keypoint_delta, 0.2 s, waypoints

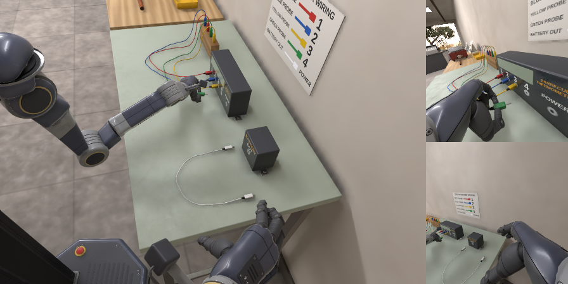R 67 450 188, -10 72 69, 87 -27 41, 96, tips 15 -12 123, 21 106 124, 4 106 125, -13 107 122, -28 104 102. L -1 753 843, 44 86 25, 9 24 -97, 2, tips 18 -34 106, 19 -57 108, 6 -45 63, -10 -43 56, -22 -42 51. Base. Camera 800, 5 78 63, 100 -7 0

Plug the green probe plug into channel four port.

R500500500500500501500500501 L528507496495495528490496518t501494497i501509495m500499500r500500500l501501501 B500500500
